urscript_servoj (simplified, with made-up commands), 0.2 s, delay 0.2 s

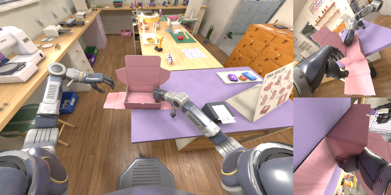R joints 53 39 -83 97 37 -40 -67, 576 -103 825, 79 -14 -60, 13 99 -6, 0, tips 14 37 124, 21 51 124, 4 50 125, -12 50 122, -27 49 109. L joints 50 57 -47 71 99 -93 -67, 526 226 938, 8 -36 -93, -20 91 -37, 50, tips 15 -14 124, 21 -79 125, 4 -79 125, -13 -80 122, -28 -82 109. Torso joints 520. Base. Head -2 51. Camera 108 0 1375, 62 -2 -78, -3 -100 0
right: servoj([0.9240, 0.6730, -1.4507, 1.6851, 0.6477, -0.7053, -1.1633])
right: rq_move(255)
right: set_thumb([0.014, 0.037, 0.124])
right: set_index([0.021, 0.051, 0.124])
right: set_middle([0.004, 0.050, 0.125])
right: set_ring([-0.012, 0.050, 0.122])
right: set_little([-0.027, 0.049, 0.109])
left: servoj([0.8760, 0.9977, -0.8179, 1.2378, 1.7215, -1.6200, -1.1694])
left: rq_move(123)
left: set_thumb([0.015, -0.014, 0.124])
left: set_index([0.021, -0.079, 0.125])
left: set_middle([0.004, -0.079, 0.125])
left: set_ring([-0.013, -0.080, 0.122])
left: set_little([-0.028, -0.082, 0.109])
set_torso([0.520])
set_base([0.000, 0.000, 0.0000])
set_head([-0.0273, 0.8961])

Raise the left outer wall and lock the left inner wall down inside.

right: servoj([0.9533, 0.6431, -1.4828, 1.6710, 0.6287, -0.6533, -1.1980])
right: set_thumb([0.017, 0.047, 0.121])
right: set_index([0.020, 0.047, 0.123])
right: set_middle([0.004, 0.048, 0.124])
right: set_ring([-0.012, 0.048, 0.121])
left: servoj([0.9931, 0.9035, -0.7759, 1.0289, 1.7690, -1.6471, -1.4327])
left: rq_move(125)
left: set_thumb([0.015, -0.015, 0.124])
left: set_index([0.021, -0.080, 0.125])
left: set_little([-0.028, -0.081, 0.109])
